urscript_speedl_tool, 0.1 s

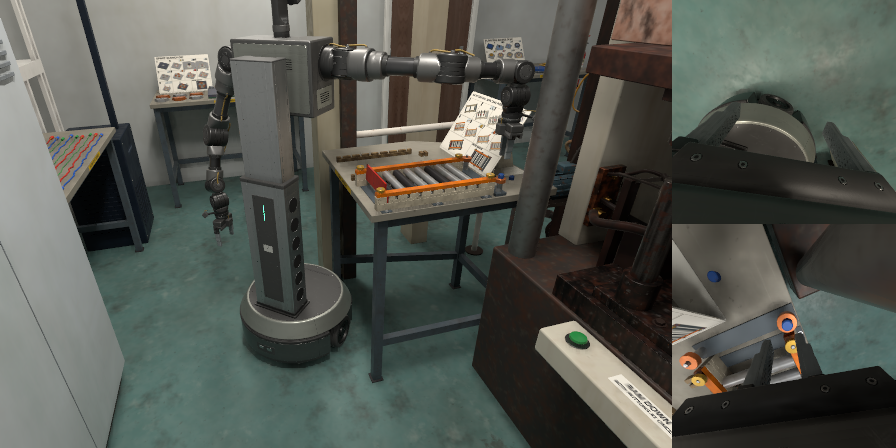R 608 530 1479, 0 100 0, 9 0 -100, 30. L -583 1078 1846, 0 100 0, 28 0 96, 110. Base. Camera 1549, -1 48 88, 100 2 0

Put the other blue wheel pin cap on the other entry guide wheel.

speedl(in_tool([0.060, -0.057, -0.041, 0.15, 0.29, -0.61]), a=5) # right
rq_move(172) # right
speedl(in_tool([0.000, 0.000, 0.000, 0.00, 0.00, 0.00]), a=5) # left
rq_move(0) # left
set_base([0.000, 0.000, 0.00])
